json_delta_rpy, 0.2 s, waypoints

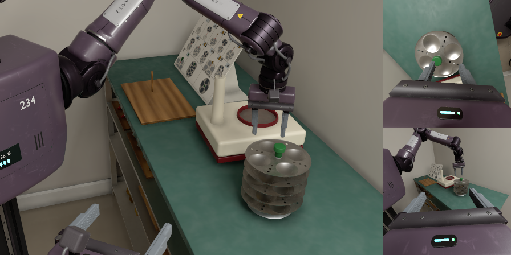R 472 -49 368, -26 96 -9, 96 27 2, 110. L 442 513 247, 5 3 -100, -92 -38 -6, 60. Base. Camera 814 -402 837, -47 71 -52, 82 58 4

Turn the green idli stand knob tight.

{"right": {"position": {"x": -0.2, "y": -0.1, "z": -0.4}, "rotation": {"roll": 0.1, "pitch": -0.1, "yaw": -0.1}}, "left": {"position": {"x": -54.1, "y": -42.1, "z": 34.4}, "rotation": {"roll": 2.3, "pitch": -2.2, "yaw": 0.0}}, "base": {"forward": -0.3, "left": 0.0, "turn_left": 0.0}}
